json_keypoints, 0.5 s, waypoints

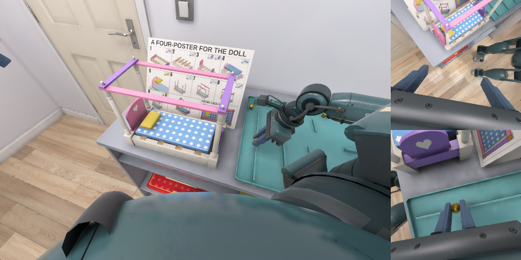R 288 -369 68, 26 23 -94, 70 -71 1, 17. L 487 179 353, -3 -44 -90, -100 7 0, 110. Base. Head -27 49. Camera 99 -35 494, 58 -29 -76, -45 -89 0
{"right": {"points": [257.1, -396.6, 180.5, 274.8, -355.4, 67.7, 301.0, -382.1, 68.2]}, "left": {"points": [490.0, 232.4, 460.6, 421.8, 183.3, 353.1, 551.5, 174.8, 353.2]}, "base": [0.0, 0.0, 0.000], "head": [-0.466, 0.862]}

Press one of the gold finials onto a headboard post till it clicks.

{"right": {"points": [283.7, -376.4, 348.2, 307.1, -340.0, 235.7, 321.4, -354.6, 235.9]}, "head": [-0.464, 0.862]}
